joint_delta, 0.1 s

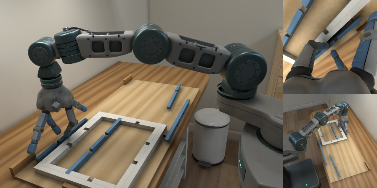R joints 31 -51 66 34 1 81 24, 712 98 49, 0 0 -100, 100 -8 0, 15, tips 0 -17 158, 124 0 138, 0 17 157, -124 0 138. Torso joints 535. Camera 245 628 481, 31 -85 -43, -95 -32 -3

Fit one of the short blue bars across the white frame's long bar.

R499502506501499493499501t500500500i501500499m500500500r500500500
